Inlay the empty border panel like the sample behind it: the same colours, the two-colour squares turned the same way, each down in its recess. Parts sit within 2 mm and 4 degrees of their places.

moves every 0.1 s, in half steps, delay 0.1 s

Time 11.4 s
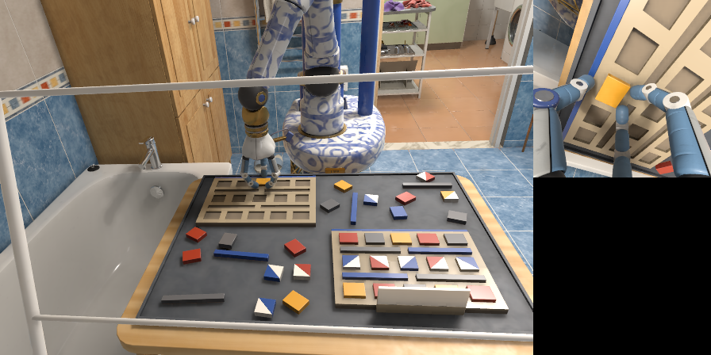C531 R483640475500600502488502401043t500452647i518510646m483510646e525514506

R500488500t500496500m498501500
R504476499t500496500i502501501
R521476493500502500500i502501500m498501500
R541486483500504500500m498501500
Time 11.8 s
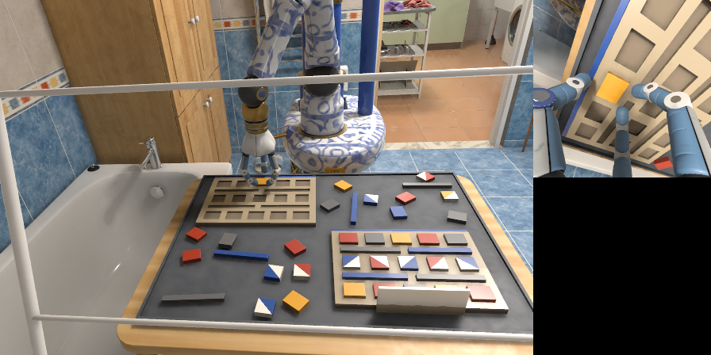C531 R484636475500600502488502401048t500448647i520511647m481511646e526513508

R568494470500506500500m498501500
R592498459500508500500i502501500m498501500
R608498451500510500500m498501500
R617500448499510498500i502501500m497501501
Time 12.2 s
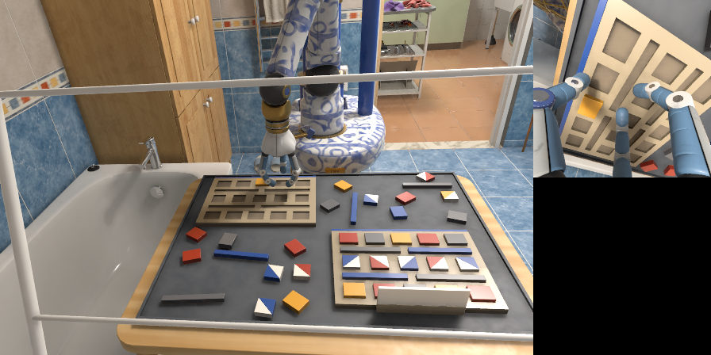C531 R499635468499600502483502401052t500448647i521512646m479512646e531512510

R620500449499510498500
R620500449499510498500m499501500
R620498449499510498500e552512486
R619500447499510498500
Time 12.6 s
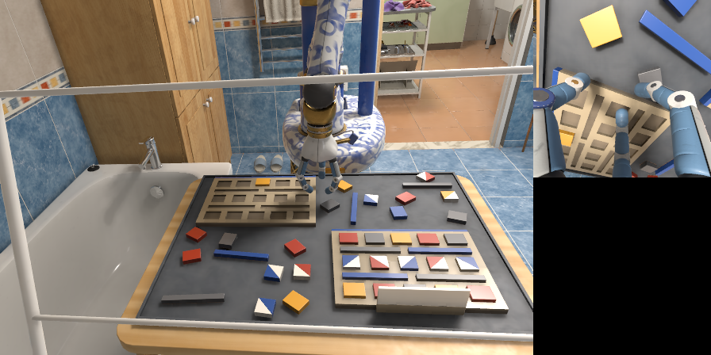C531 R527635456499600502475502403054t500448647i523513647m477513646e543514508

R621500446499512498500
R619500447499512498500
R619500447497510497500
R622500448497510497500
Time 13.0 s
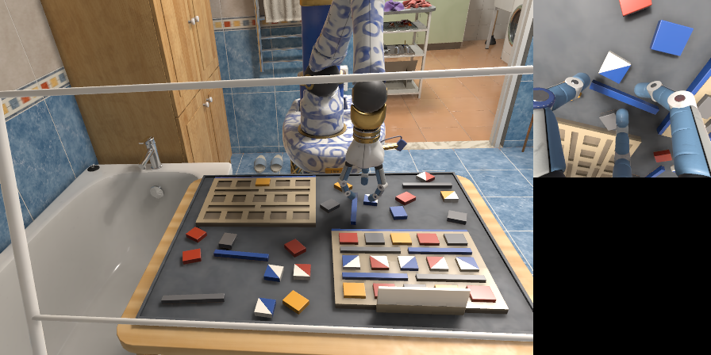C531 R548635446499600502468501405054t500448647i523513647m477513646e552517505

R621500446499512498500
R619500447499510498500
R617500448497510499500e562544476
R614500449497510499500e560548477
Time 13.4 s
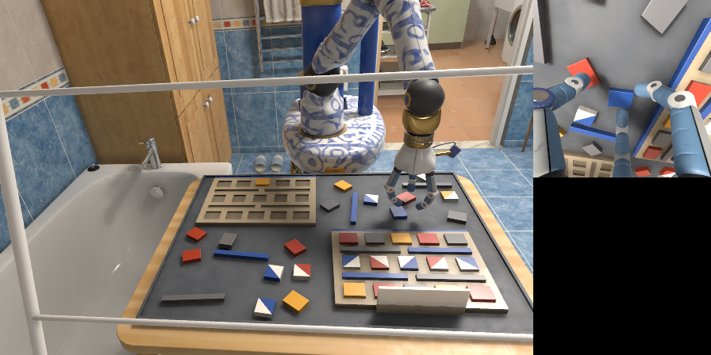C531 R574635434499600501461501408054t500448647i523513647m477513646e564524500

R599502456499510498500e550546478
R578504464499508498500
R551508476
R529512486
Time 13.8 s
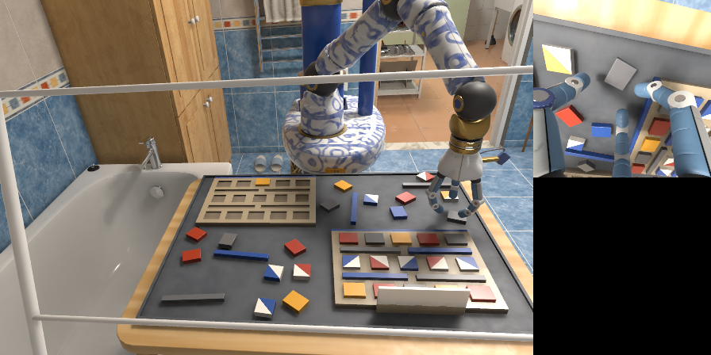C531 R593636426499600501455500411054t500448647i523513647m477513646e575533495

R510510492
hold
hold
hold
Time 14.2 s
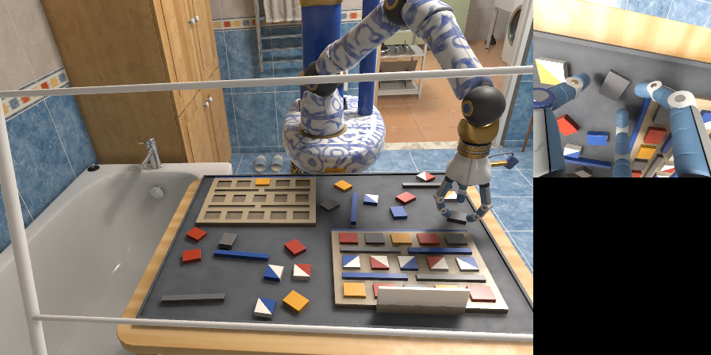C531 R595637424500600500455500411054t500448647i523513647m477513646e577536494

R497518499t500502500i498499500m502499500
R497536497t500508500i496498500m504498500
R497530497t500512500
Rt500512500i496498500m504497500
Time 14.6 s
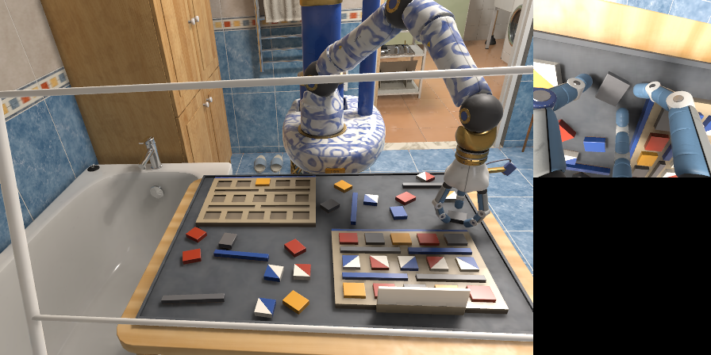C531 R595642424500600500455500411048t500452647i521512647m480512646e577538492

Rt500512500i496497500m504497500
Rt500513500i496498500
Rt500513499
Rt500502499i497498499m502498499
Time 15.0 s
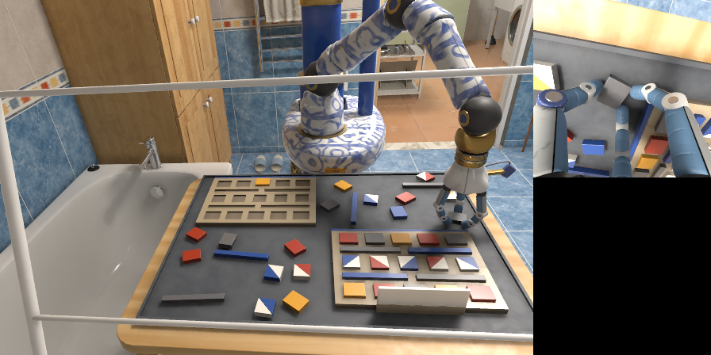C531 R595642424500600500455500411034t500466648i517511647m483510647e577538492

R498498501t500502498i495495497m505496497
R494486502
R487470507t500506499i495495498m506495498
R468460518500496500500t500507499m504496499
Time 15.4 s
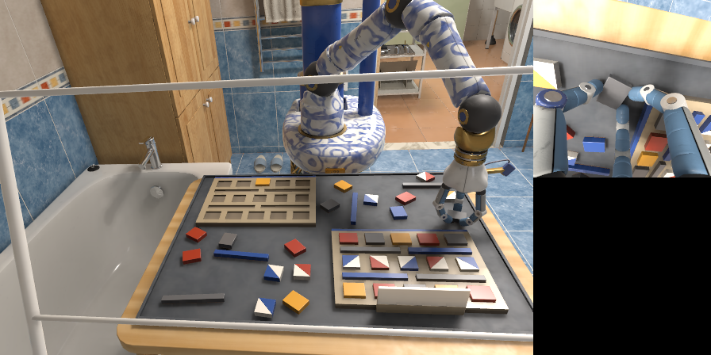C531 R594641424500600500455500411031t500465647i514509646m485509645e577537492

R445462530500492500500
R420476543500490500500
R404490553500490500500
R394498559501488502500
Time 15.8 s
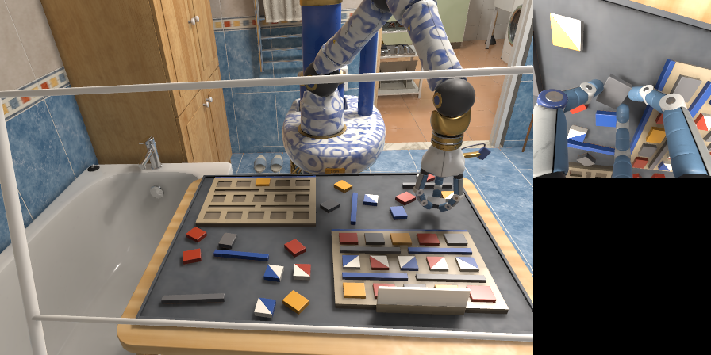C531 R581635432500600500460500408030t500465647i514509646m486509646e570528498

R390500560501488502500
R388500561501486502500
R388498561501486502500
R390498560503488501500t500506498i498496498m502495498
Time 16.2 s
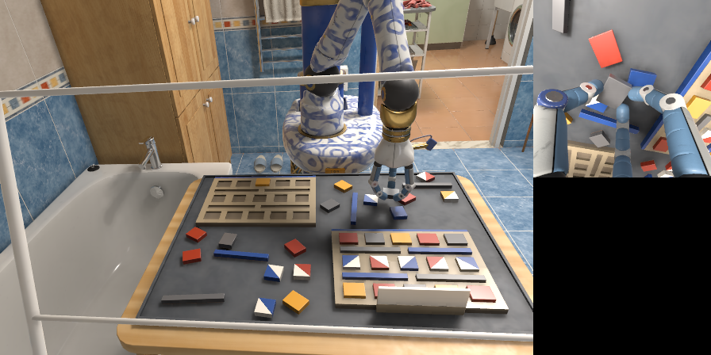C531 R559635444500600499469499405030t500465647i514509646m486509646e558519505

R388500561503488501500e451474530
R390500560501486502500
R390500560501486502500
R389500558501488502500
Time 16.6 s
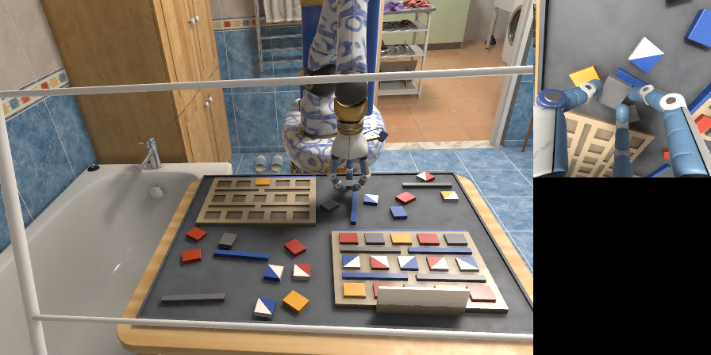C531 R536634458500600499478500402030t500465647i514509646m486509646e546513512

R393500557501488502500
R407502550501490502500i499496499m502496499
R427504539503492501500
R452510526503494501500
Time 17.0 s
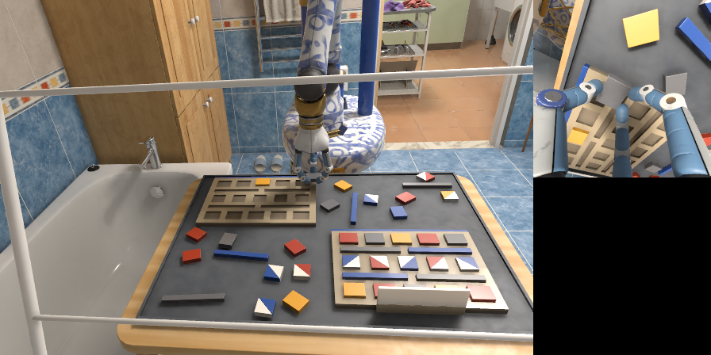C531 R516635469501600499486499401030t500465647i514509646m486509646e537510518

R473514514
R487510505
hold
R500500500501500502500
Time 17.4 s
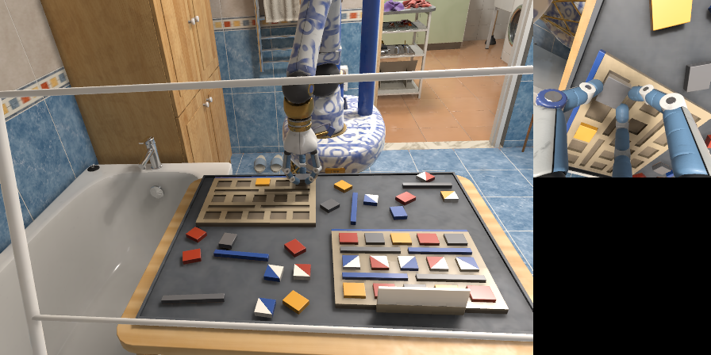C531 R511637472501600500488500401030t500465647i514509646m486509646e535510516

hold
hold
R500506500503502503500
R500512500504502505500
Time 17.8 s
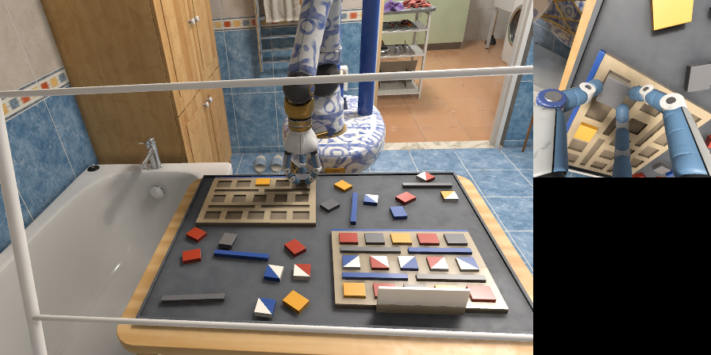C531 R511637472500600501488500401030t500465647i514509646m486509646e535510516

R501514497
R500510500i496497498m504497498
hold
R500502500
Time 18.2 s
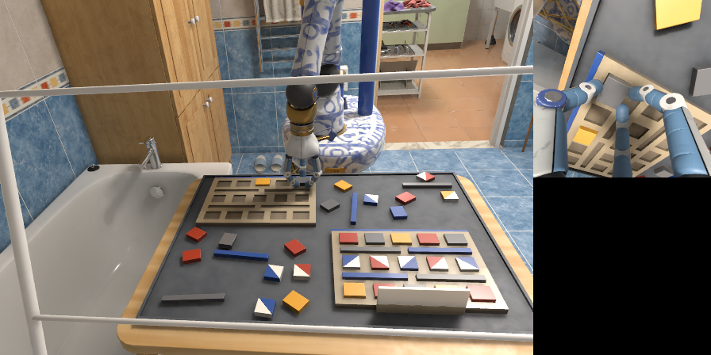C531 R511640472498600502487502401030t500465647i514509646m486509646e536511513

hold
R500500500
Rt500496500i501501500m499501500
Rt500495501
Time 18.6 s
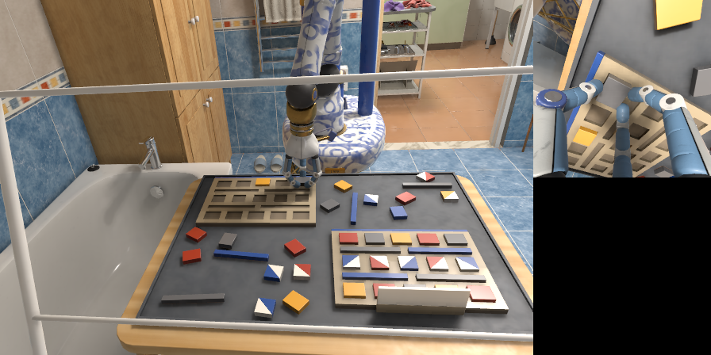C531 R511640472498600502487502401029t500465647i513509646m487509646e536511513

Rt500495501
Rt500495501i502500500m498500500
Rt500495501
Rt500496500i502500500m498500500
Rt500497500i501501500m499501500
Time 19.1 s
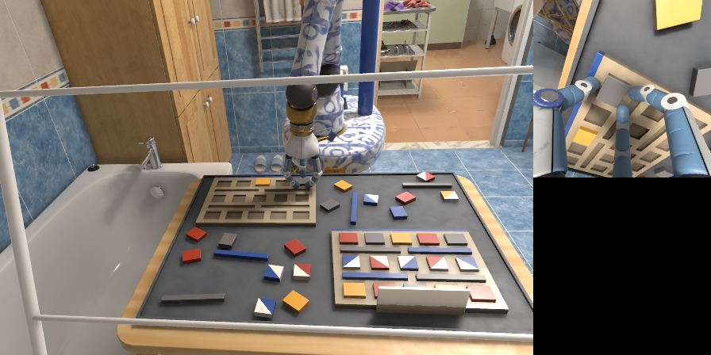C531 R511640472498600502487502401036t500458648i515509646m485510646e536511513

Ri501501500m499501500
Rt500498500i501501500m499501500
Ri501501500m498501500
Rt500498500i502501500
Rt500498499
Ri502501500m498501500
R500498500t500498499i503501500m498501500
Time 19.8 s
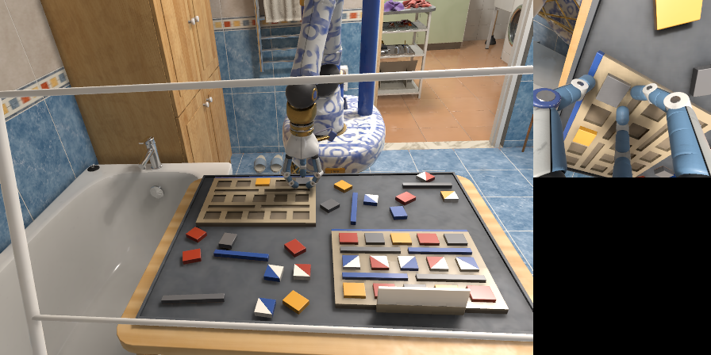C531 R511640472498600502487502401043t500453647i518511646m482511646e536511513

R499486498t500497500i503501501
R502474495502496499500t500496500i503501501m497501501
R513476478500482500500t500496500i503501501
R529486456499466498500m497501500
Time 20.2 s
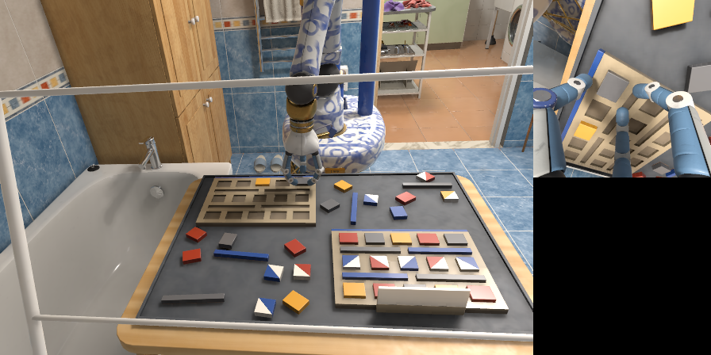C531 R512636470498600502493502400051t500449647i521512646m479512647e536510515

R547494428499446498500m498501500
R559498409499432496500i501501500
R560500406497430497500
R553502417497436497500
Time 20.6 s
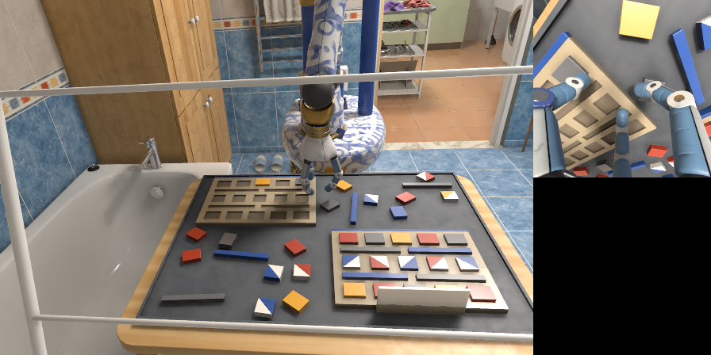C531 R521635455499600501530502405054t500448647i523513647m477513646e539513509

R538508444497456497500
R521514469499476498500e510514473
R508512487499490498500e507508485
Re502504495
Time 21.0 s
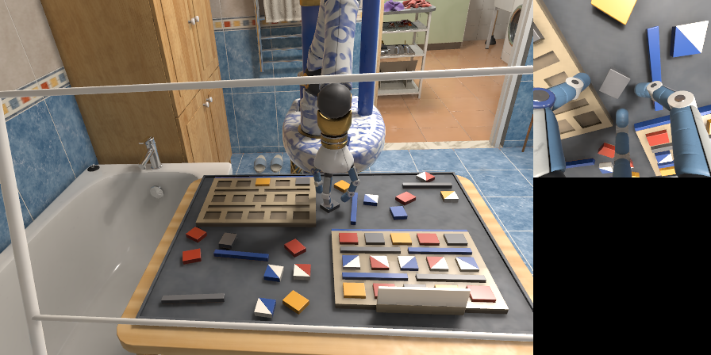C531 R528637445499600501555501417054t500448647i523513647m477513646e541517501

hold
hold
R501518502t500502500i498499500m502499500
R501536504t500508500i496497500m504498500
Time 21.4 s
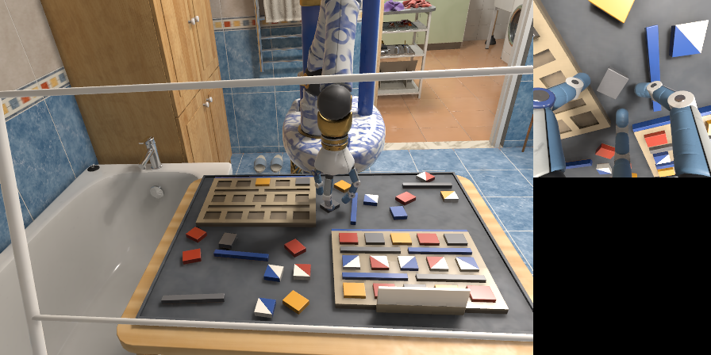C531 R528638445500600500555500417054t500448647i523513647m477513646e541517501

R501530502t500512500
R501510502500498500500t500512500i496497500m504498500
Rt500512500i495498500m504497500
Rt500513500
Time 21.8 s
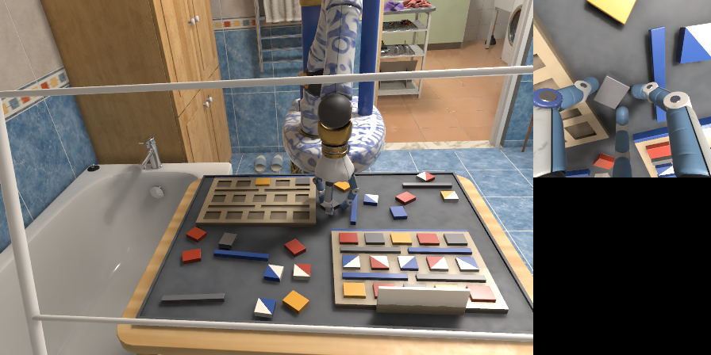C531 R528642445500600500556500417039t500460647i519510647m482511647e542519498

Rt500513500
Rt500502499i497497499m503498499
R497498499t500502498i495495497m506496497
R493484498500504500500
